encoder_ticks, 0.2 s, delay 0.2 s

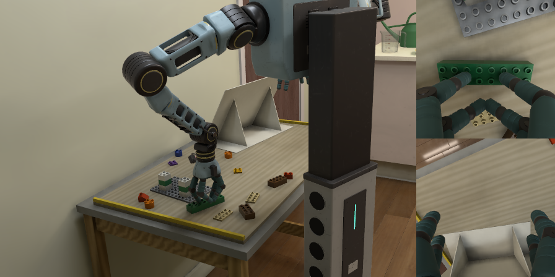R joints 71 82 -84 130 79 -82 -41, 353 -298 1048, 0 0 -100, 0 100 0, 112, tips 19 -66 131, 19 66 131, -19 66 131, -19 -66 131. L joints 37 73 -110 122 -156 49 -13, 178 283 808, 0 0 -100, -4 -100 0, 35, tips 18 25 131, 19 -26 131, -19 -6 125, -19 6 125. Torso joints 850. Base. Camera -916 1060 1465, 77 -55 -32, -60 -79 -7
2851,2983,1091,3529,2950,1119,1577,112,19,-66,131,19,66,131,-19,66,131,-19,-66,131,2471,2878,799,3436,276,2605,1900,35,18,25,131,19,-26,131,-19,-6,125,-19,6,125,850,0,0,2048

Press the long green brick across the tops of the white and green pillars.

2851,2984,1091,3530,2950,1119,1577,112,19,-66,131,19,66,131,-19,66,131,-19,-66,131,2512,2948,800,3529,312,2644,1758,20,18,19,130,19,-16,129,-19,-17,130,-19,17,130,850,0,0,2048
